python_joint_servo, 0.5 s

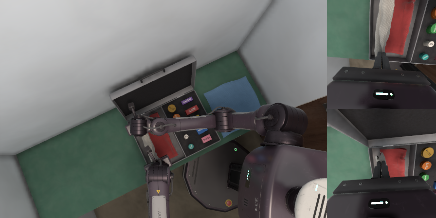R joints 22 4 -17 86 5 -102 64, 565 -174 931, 11 -14 -98, -80 -59 -1, 2. L joints 89 14 -111 94 -60 -8 116, 453 -21 930, 11 -13 -99, -80 -59 -1, 2. Torso joints 828. Base. Camera 430 -57 2110, 3 -18 -98, -98 -18 0
right.servo_j([0.381, 0.077, -0.300, 1.507, 0.085, -1.778, 1.115])
right.gripper.move(0.002)
left.servo_j([1.550, 0.238, -1.937, 1.640, -1.050, -0.134, 2.019])
left.gripper.move(0.002)
torso.move(0.828)
base.move(0.000, 0.000, 0.000)

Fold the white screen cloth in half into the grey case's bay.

right.servo_j([0.266, 0.098, -0.258, 1.598, 0.089, -1.713, 1.089])
right.gripper.move(0.000)
left.servo_j([1.529, 0.164, -1.976, 1.654, -1.040, -0.214, 2.096])
left.gripper.move(0.000)
torso.move(0.826)
